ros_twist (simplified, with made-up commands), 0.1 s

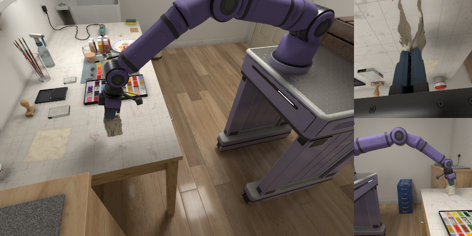R 1111 16 877, 32 4 -95, -7 100 2, 2. Camera 1000 585 1404, -20 -67 -72, -97 26 3

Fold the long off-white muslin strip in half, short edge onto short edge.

twist: {linear: {x: 0.015, y: -0.139, z: -0.061}, angular: {x: 0.56, y: 0.00, z: 0.03}}
gripper: {position: 0.000}
